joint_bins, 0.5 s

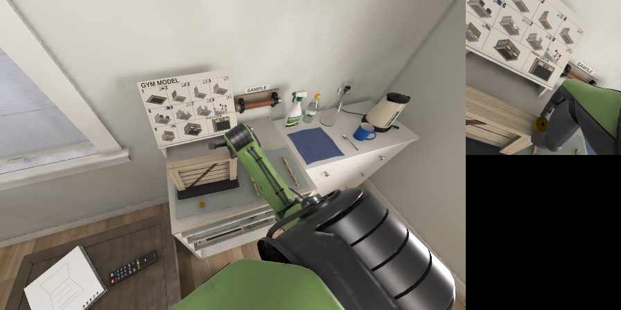R joints 10 20 119 -97 32, 495 -289 231, 0 -1 -100, 86 -50 1, 18, tips 17 23 124, 15 68 126, 7 45 69, -10 42 61. Torso joints 893. Base. Head -33 52. Camera 113 -41 791, 52 -34 -79, -55 -84 0

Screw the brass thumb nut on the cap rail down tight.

128 128 128 128 128 10 114 137 128 141 120 127 128 128 128 128 128 128 128 128 128 128 128 128
